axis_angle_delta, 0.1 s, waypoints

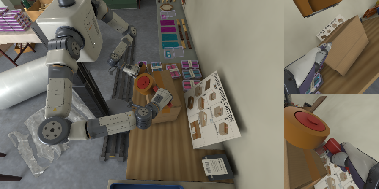R 519 -307 1100, 43 42 -80, 39 71 59, 0, tips 49 70 102, 16 34 80, 5 31 78, -8 25 75, -17 24 75. L 346 -62 953, 35 -10 -93, -89 27 -37, 30, tips 56 -104 74, 27 -144 97, 4 -154 102, -18 -145 97, -40 -123 85. Base. Camera 433 -711 1719, -5 56 -82, 100 3 -5

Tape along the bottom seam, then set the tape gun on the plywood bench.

right position: -0.5 -2.4 -2.0; rotation: 0.46 0.62 -0.64 12.2; gripper: 0.1; thumb: -0.5 1.6 -1.5; index: -0.1 0.0 -0.3; middle: 0.1 -0.1 -0.2; ring: -0.1 0.0 -0.1; little: 0.6 0.0 -0.7
left position: -0.1 0.3 -1.1; rotation: 0.35 0.94 0.00 3.4; gripper: 1.4; thumb: -0.1 0.0 0.1; index: -0.1 0.4 0.5; middle: -0.1 1.7 1.6; ring: 0.0 0.2 0.2; little: 0.0 0.0 -0.1
base: 0.0 0.0 0.0
